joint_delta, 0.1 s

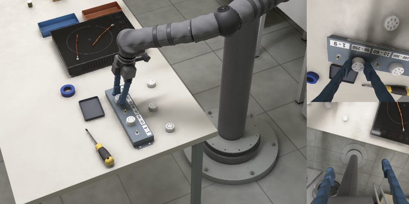R joints 115 34 -79 125 -100 120 -133, 327 -94 345, 0 0 -100, 11 -99 0, 124. L joints 89 5 -107 55 -110 75 -165, 704 -3 67, 24 -8 -97, 27 96 -1, 32. Camera 1427 1086 1327, -45 -55 -71, -75 66 -4

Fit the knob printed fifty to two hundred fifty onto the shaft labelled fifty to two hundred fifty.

L495497498496495496518490
